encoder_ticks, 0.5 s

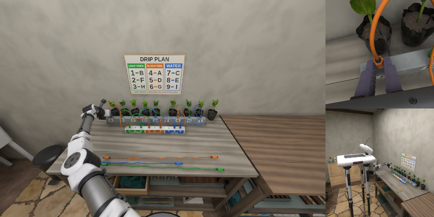R joints -58 81 76 40 -93 -50 27, 947 428 900, 71 -2 -70, -2 -100 1, 15. Torso joints 625. Base. Head 0 34. Camera 257 0 1435, 83 0 -56, 0 -100 0
1393,2966,2911,2499,991,1479,2359,15,625,0,0,2048,2049,2440

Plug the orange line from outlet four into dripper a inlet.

1402,2955,2907,2481,991,1483,2373,0,624,0,0,2048,2050,2440
